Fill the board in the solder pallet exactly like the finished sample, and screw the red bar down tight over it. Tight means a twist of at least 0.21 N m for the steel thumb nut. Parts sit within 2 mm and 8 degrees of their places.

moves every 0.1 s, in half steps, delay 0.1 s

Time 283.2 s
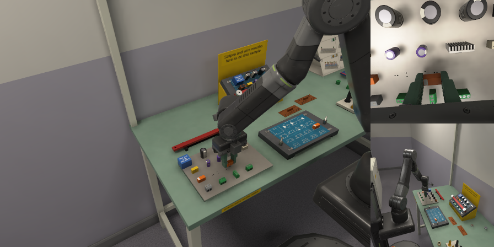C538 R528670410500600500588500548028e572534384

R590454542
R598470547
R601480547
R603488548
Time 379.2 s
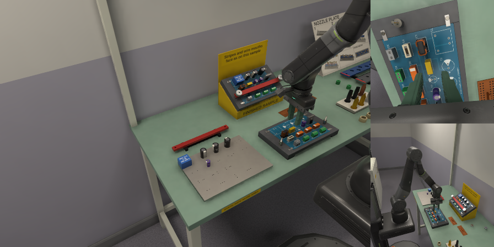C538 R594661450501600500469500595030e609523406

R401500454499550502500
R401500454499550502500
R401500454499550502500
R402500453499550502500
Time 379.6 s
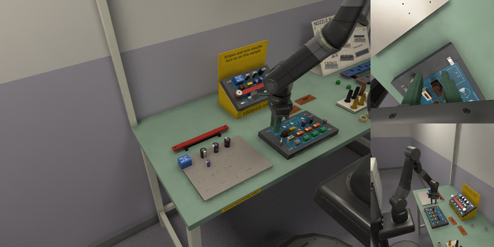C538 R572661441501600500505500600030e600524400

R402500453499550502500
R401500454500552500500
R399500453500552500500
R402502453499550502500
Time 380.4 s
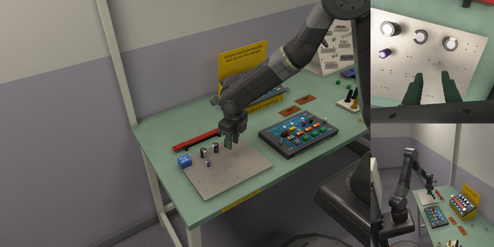C538 R529662422500600501572499569030e579531390

R407514456499542502500
R424522465499528502500
R448528477499514502500
R476520489
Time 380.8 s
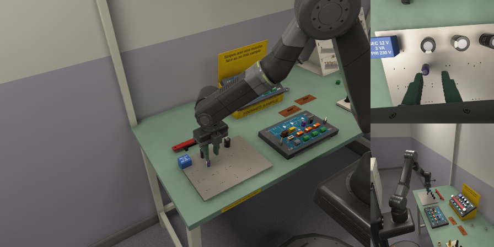C538 R511666413501600500588500548030e568538386

hold
R501498498
hold
hold
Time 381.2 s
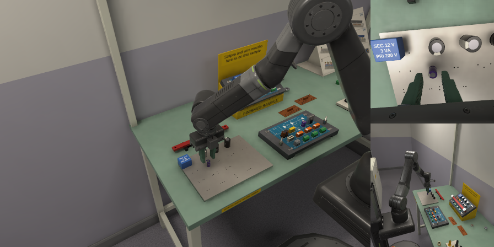C538 R509668413500600500588500547030e564540385

hold
R504496501
hold
hold
hold
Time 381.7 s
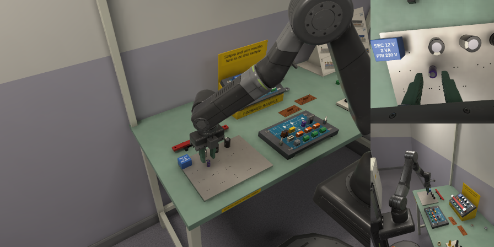C538 R509668413500600500588500547030e565540385

R503514499
R503530499
R503532499
R503522499500498500500
R503510499
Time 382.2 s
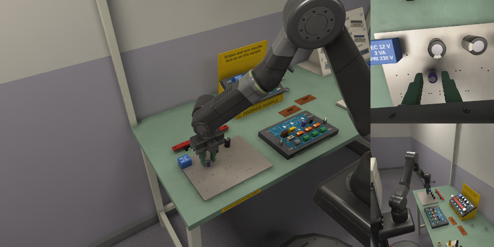C538 R509673413500600500588500547030e562543386

hold
hold
R503498499500500500470
hold
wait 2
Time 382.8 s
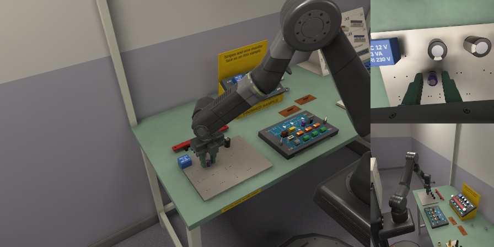C538 R509674413500600500588500548030e561544386

hold
hold
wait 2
R503488499
R506476502
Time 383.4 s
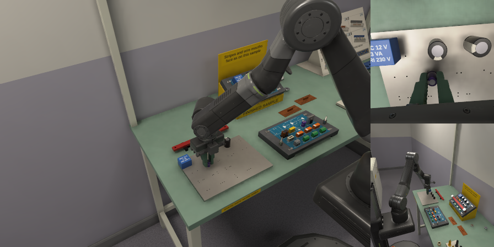C538 R509674413500600500588500548014e561544386

R527456511502492501500
R552442523500482500500
R578446534500468500500
R594464542500456500500
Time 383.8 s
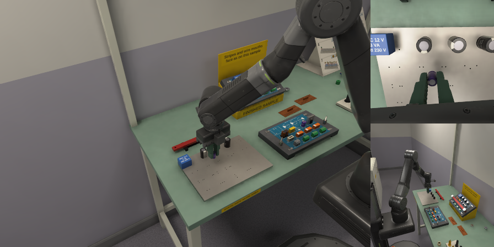C538 R516664416500600500583500556014e568537386

R601478544500448500500
R602486545501446498500
R604490546501446498500
R604492546501446498500
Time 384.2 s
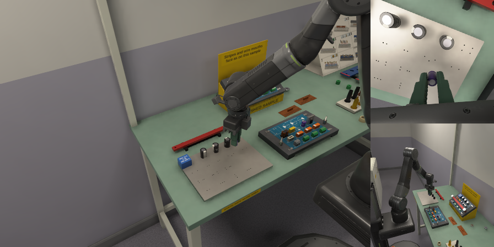C538 R538660425500600500555500583014e582529390

R604494546500446500500
R604498546500446500500
R604500546501446498500
R604498546503446499500
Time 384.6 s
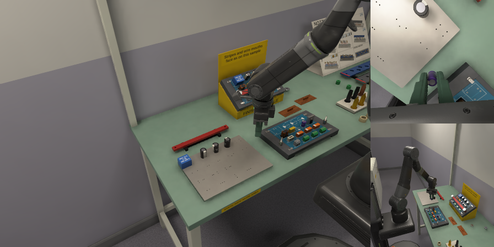C538 R560659435499600499518501598014e593525395

R604498546503446499500
R604498546501446498500
R604500546501446498500
R604500546501448498500
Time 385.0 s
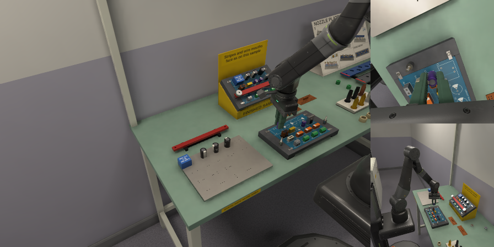C538 R582659444499600499478500598014e603523399

R603500548501458498500
R596506544501470498500
R561532527501484498500
R522556510501494498500
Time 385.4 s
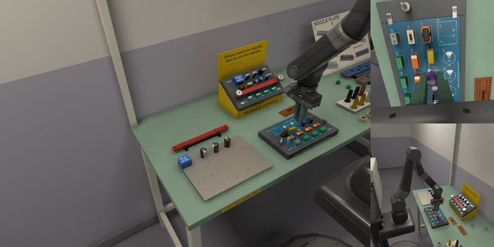C538 R603661453499600500452500588014e612522406

R501544503
R498516499
hold
hold
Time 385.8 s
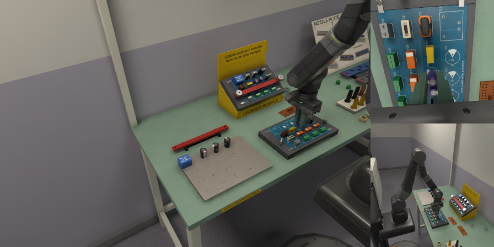C538 R604668454500600500451500587014e609526414

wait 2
R498500499
hold
R498500499
hold
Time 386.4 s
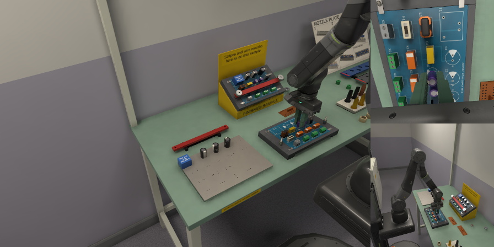C538 R604668454500600500451500587014e609526414

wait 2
R501502498
R501506498500502500500
R501508498
R500508500
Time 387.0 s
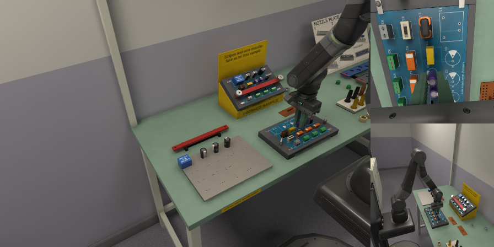C538 R604669454500600500452500588014e608527414

hold
hold
hold
R501502498
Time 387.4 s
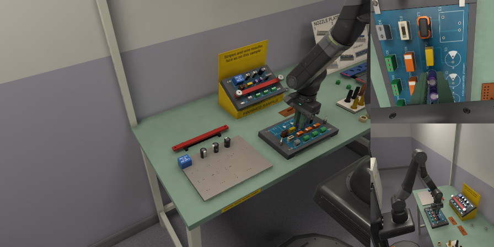C538 R604670454500600500452500588014e607527415

R501506498500500500510
R501506498500500500505
hold
R501500498
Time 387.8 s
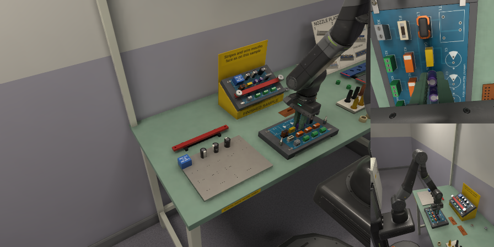C538 R604671454500600500452500588022e607528416

hold
hold
hold
hold
R501468498
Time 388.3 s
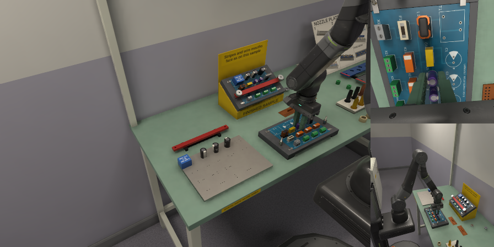C538 R604671454500600500452500588019e607528416

R495440497
R466446486502506501500
R432472476500512500537
R415488469498522499500
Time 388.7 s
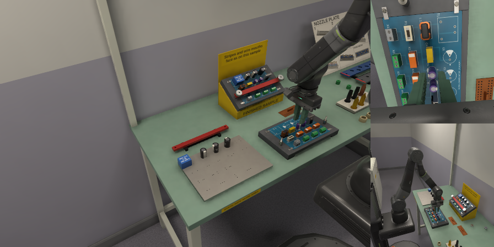C538 R601662453500600500453500589019e610523408

R410494468500532500500
R413496468500536500500
R415498469499536502500
R417498470499536502500
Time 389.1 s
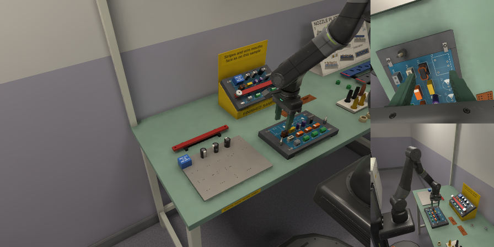C538 R582660447501600500473500596056e603523402

R417498470499536502500
R417498470499538502500
R417500470499538502500
R417500470500536500500
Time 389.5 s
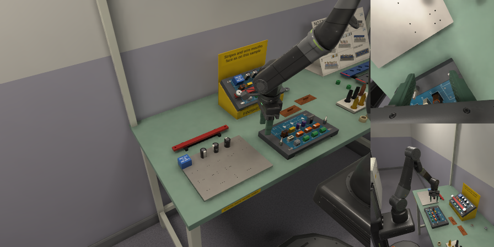C538 R564660441500600500500500600056e595525399

R417498470502536501500
R418498471501536503500
R418500471499536502500
R418500471499536502500
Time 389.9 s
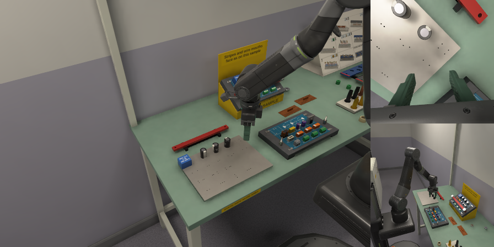C538 R545660435500600501527499596056e586528395

R417500470499536502500
R418500471500536500500
R418500471500536500500
R418500471499536502500
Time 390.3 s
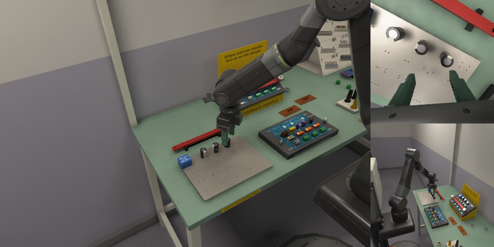C538 R527660429501600500552500585056e577533393

R418502471499538502500
R419504469501538503500
R418504471502536501500
R417506470500534500500
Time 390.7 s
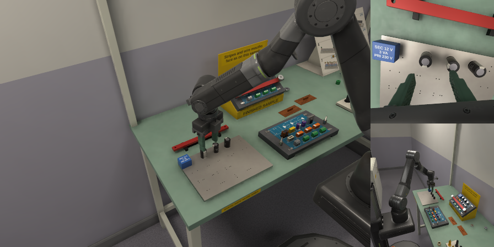C538 R508661423500600500574500568056e567539390

R415512469499530502500
R429522473499520502500
R450526481499510502500
R475518490
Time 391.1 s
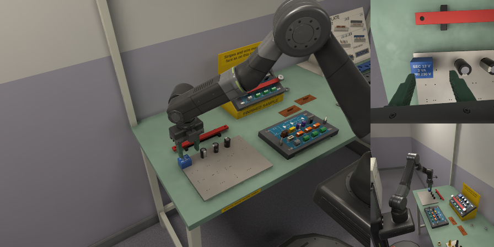C538 R490664417501600500586499550056e557548387

hold
R503498499502500501500
hold
hold
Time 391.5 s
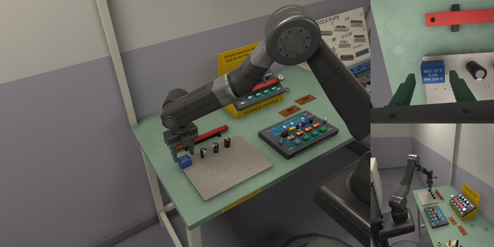C538 R487667416500600500587500549056e554551387

hold
hold
R504496501
hold
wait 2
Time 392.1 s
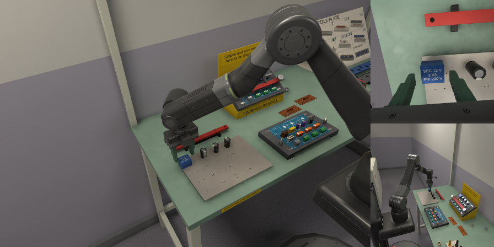C538 R487667416500600500587500549056e554550387

R503514499
R504530501
R503532499
R503522499
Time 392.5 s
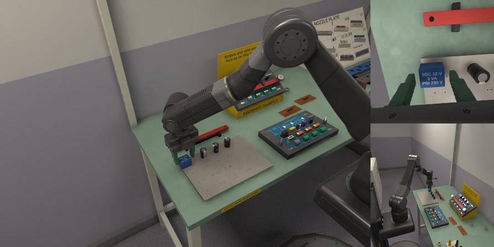C538 R487671416500600500587499549056e553552387

hold
R503502499
hold
R503498499499500502460
R503498499499500502460
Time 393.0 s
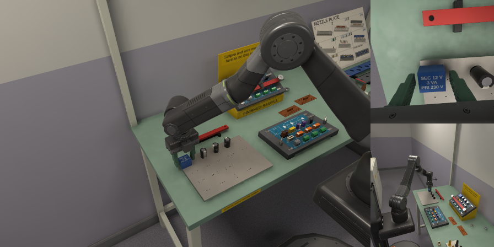C538 R487673416500600500587500549056e551554387

R503498499500500500460
R501498498500500500460
R503498499500500500490
R503498499500500500490
R503498499500500500490
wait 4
R503482499
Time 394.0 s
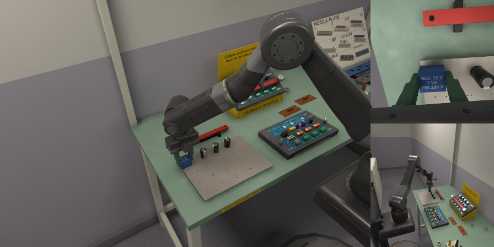C538 R487673416500600500587500549041e552553387

R504468501
R504466501
hold
hold
